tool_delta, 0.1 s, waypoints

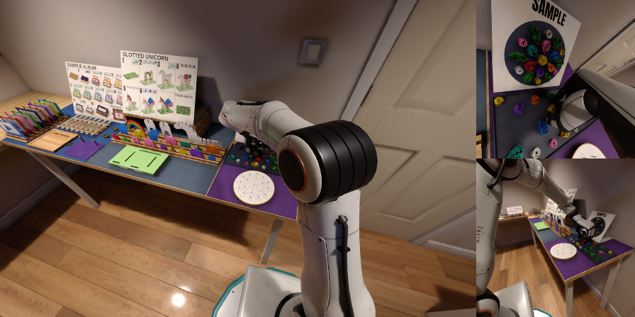R 88 585 616, -1 100 1, 87 0 49, 16, tips 21 41 177, 21 93 178, 9 62 105, -14 57 94, -30 55 85. Camera 610, 0 71 70, 100 0 0

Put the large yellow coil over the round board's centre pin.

R500500500500500499494t500505500i500497500m500500500r500500500l501500499
